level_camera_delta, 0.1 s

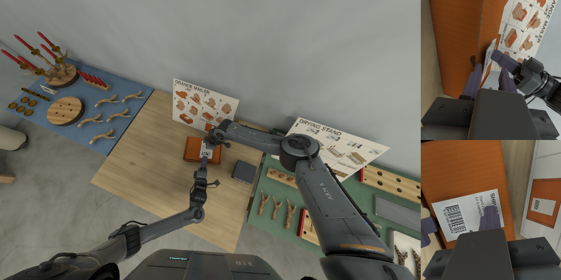R -14 826 296, -25 96 16, 15 -12 98, 0. L -32 814 189, 13 25 96, 3 -97 25, 34. Base. Camera 920, 0 93 36, 100 0 0

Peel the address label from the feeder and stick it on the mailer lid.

R501501499500500500500 L468482486500500500526 B500500500
